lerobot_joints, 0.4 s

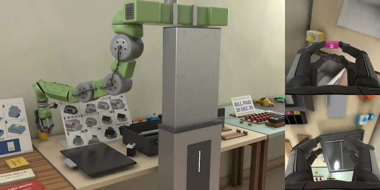R joints 29 -6 70 54 105 164 77, 466 -407 199, 0 0 -100, 100 0 0, 59, tips 18 -37 146, 18 37 146, -18 36 146, -18 -37 147. L joints 28 17 44 35 44 -105 20, 600 418 85, 23 -9 -97, -94 -26 -20, 26, tips 19 20 146, 18 -22 146, -18 -5 141, -18 6 141. Torso joints 739. Base. Camera -1056 900 567, 81 -56 -17, -57 -82 0
{"right_j1.pos": 28.6, "right_j2.pos": -5.5, "right_j3.pos": 70.1, "right_j4.pos": 53.7, "right_j5.pos": 105.5, "right_j6.pos": 164.2, "right_j7.pos": 76.8, "right_grip.pos": 46, "right_thumb_x.pos": 18.4, "right_thumb_y.pos": -37.1, "right_thumb_z.pos": 146.4, "right_index_x.pos": 18.4, "right_index_y.pos": 37.5, "right_index_z.pos": 146.1, "right_middle_x.pos": -18.4, "right_middle_y.pos": 36.4, "right_middle_z.pos": 146.0, "right_ring_x.pos": -18.4, "right_ring_y.pos": -37.4, "right_ring_z.pos": 146.6, "left_j1.pos": 27.9, "left_j2.pos": 16.9, "left_j3.pos": 44.1, "left_j4.pos": 35.0, "left_j5.pos": 43.9, "left_j6.pos": -104.6, "left_j7.pos": 19.8, "left_grip.pos": 21, "left_thumb_x.pos": 18.7, "left_thumb_y.pos": 20.5, "left_thumb_z.pos": 145.9, "left_index_x.pos": 18.4, "left_index_y.pos": -21.7, "left_index_z.pos": 145.7, "left_middle_x.pos": -18.4, "left_middle_y.pos": -5.2, "left_middle_z.pos": 141.1, "left_ring_x.pos": -18.4, "left_ring_y.pos": 5.7, "left_ring_z.pos": 141.3, "t1.pos": 739.4, "forward.pos": 0.0, "left.pos": 0.0, "turn_left.pos": 0.0}

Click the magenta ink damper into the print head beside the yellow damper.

{"right_j1.pos": 28.6, "right_j2.pos": -5.5, "right_j3.pos": 70.1, "right_j4.pos": 53.7, "right_j5.pos": 105.5, "right_j6.pos": 164.2, "right_j7.pos": 76.8, "right_grip.pos": 47, "right_thumb_x.pos": 18.4, "right_thumb_y.pos": -37.0, "right_thumb_z.pos": 146.4, "right_index_x.pos": 18.4, "right_index_y.pos": 37.8, "right_index_z.pos": 146.2, "right_middle_x.pos": -18.4, "right_middle_y.pos": 36.8, "right_middle_z.pos": 146.0, "right_ring_x.pos": -18.4, "right_ring_y.pos": -37.7, "right_ring_z.pos": 146.6, "left_j1.pos": 26.6, "left_j2.pos": 21.5, "left_j3.pos": 44.1, "left_j4.pos": 31.3, "left_j5.pos": 43.2, "left_j6.pos": -106.6, "left_j7.pos": 26.4, "left_grip.pos": 9, "left_thumb_x.pos": 18.7, "left_thumb_y.pos": -0.6, "left_thumb_z.pos": 137.0, "left_index_x.pos": 18.4, "left_index_y.pos": 8.3, "left_index_z.pos": 132.7, "left_middle_x.pos": -18.4, "left_middle_y.pos": 6.9, "left_middle_z.pos": 134.9, "left_ring_x.pos": -18.4, "left_ring_y.pos": -6.3, "left_ring_z.pos": 135.2, "t1.pos": 739.5, "forward.pos": 0.0, "left.pos": 0.2, "turn_left.pos": 0.0}
